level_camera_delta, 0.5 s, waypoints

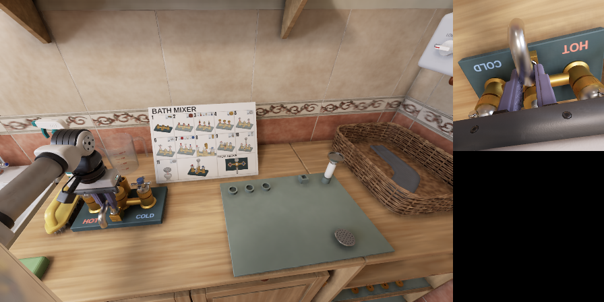R -352 487 376, 0 100 0, -99 0 -11, 18. Base. Head 28 37. Camera 1473, 0 61 80, 100 0 0

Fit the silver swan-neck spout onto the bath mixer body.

R500503499500500500515 B500500500
